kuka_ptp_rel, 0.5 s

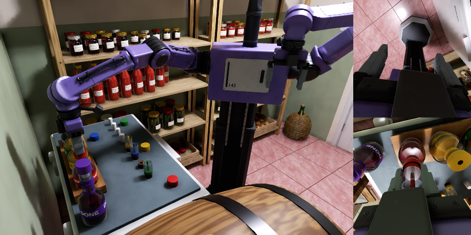R joints 115 19 -40 46 55 -88 30, 567 -577 1055, 0 0 -100, -74 -67 0, 35. L joints 155 39 65 122 -7 -103 101, 320 103 1239, 0 0 -100, 0 -100 0, 94. Torso joints 824. Base. Camera 1154 -123 1522, -87 -16 -47, -18 98 0

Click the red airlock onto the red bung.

R: PTP_REL {A1 -2.16, A2 1.14, A3 0.90, A4 -2.49, A5 0.10, A6 -0.23, A7 0.55}
R: GRIP(19.8)
L: PTP_REL {A1 -0.43, A2 -0.81, A3 0.02, A4 -0.87, A5 0.03, A6 -0.04, A7 -0.18}
SET_torso({t1 -0.9})
